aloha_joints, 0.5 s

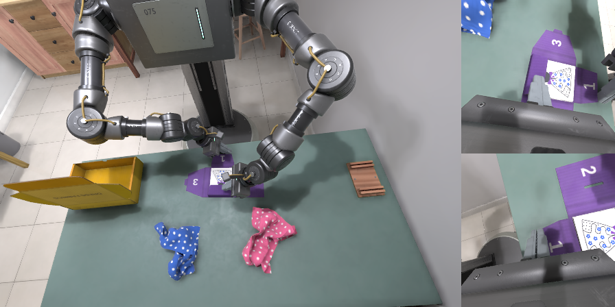R joints 72 6 -110 103 -35 -24 -95, 386 113 18, 4 57 -82, 100 -7 0, 1. L joints 86 28 -123 85 -21 22 -120, 554 103 48, -5 -64 -77, -100 7 0, 0. Torso joints 651. Camera 819 200 813, -47 -9 -88, 3 99 -11
[1.501, 0.491, -2.151, 1.477, -0.369, 0.386, -2.090, 0.00, 1.258, 0.106, -1.916, 1.791, -0.605, -0.412, -1.660, 0.01, 0.651]

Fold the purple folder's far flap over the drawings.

[1.459, 0.490, -2.155, 1.461, -0.344, 0.374, -2.115, 0.03, 1.255, 0.186, -1.929, 1.880, -0.592, -0.443, -1.680, 0.05, 0.651]
